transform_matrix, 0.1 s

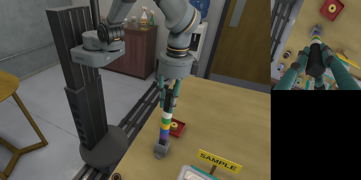R 571 -220 273, 1 -1 -100, 31 95 -1, 33. Camera 675 -680 654, -39 73 -57, 88 47 0
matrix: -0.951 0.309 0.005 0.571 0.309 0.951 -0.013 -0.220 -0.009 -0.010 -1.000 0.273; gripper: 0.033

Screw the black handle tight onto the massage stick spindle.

matrix: -0.698 0.716 0.007 0.570 0.716 0.698 -0.011 -0.221 -0.013 -0.003 -1.000 0.273; gripper: 0.028
